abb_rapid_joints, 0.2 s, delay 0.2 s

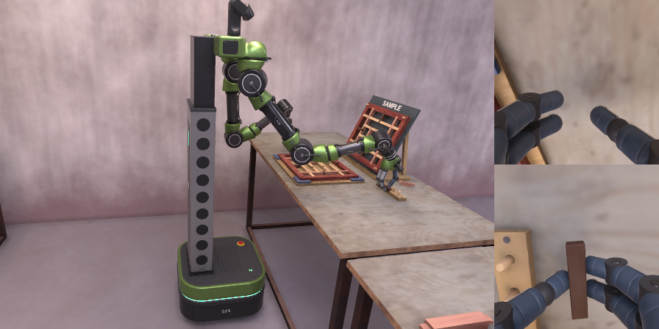R joints 20 33 77 17 -73 155, 692 -414 52, 1 0 -100, -100 -9 -1, 9, tips 0 -13 145, 12 14 146, -12 13 147. L joints -2 -4 132 -41 -103 -121, 440 284 75, 14 3 -99, 28 96 7, 23, tips 0 21 145, 12 -20 147, -12 -19 146. Torso joints 557. Base. Camera -296 -1723 677, 23 91 -34, 97 -22 5
T_ROB_R: MoveAbsJ [20.2,33.4,76.6,16.5,-72.9,155.2], vmax, fine, tool0;
T_ROB_R: g_MoveTo 8.7;
T_ROB_R: Set_thumb [0.0,-12.7,144.5];
T_ROB_R: Set_index [11.5,13.5,146.2];
T_ROB_R: Set_middle [-11.5,12.6,146.7];
T_ROB_L: MoveAbsJ [-1.7,-3.8,132.0,-41.4,-103.2,-121.1], vmax, fine, tool0;
T_ROB_L: g_MoveTo 23.1;
T_ROB_L: Set_thumb [0.0,20.7,145.3];
T_ROB_L: Set_index [11.5,-19.7,146.8];
T_ROB_L: Set_middle [-11.5,-19.4,146.4];
Set_torso [556.6];
Set_base [0.0,0.0,0.0];

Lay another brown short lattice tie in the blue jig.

T_ROB_R: MoveAbsJ [9.9,27.5,88.5,26.6,-83.6,141.1], vmax, fine, tool0;
T_ROB_R: g_MoveTo 0.0;
T_ROB_R: Set_thumb [0.0,0.5,138.8];
T_ROB_R: Set_index [11.5,3.0,142.6];
T_ROB_R: Set_middle [-11.5,0.7,142.3];
T_ROB_L: Set_thumb [0.0,21.1,145.7];
T_ROB_L: Set_index [11.5,-18.9,146.8];
T_ROB_L: Set_middle [-11.5,-19.1,146.4];
Set_base [-0.1,-0.1,0.0];
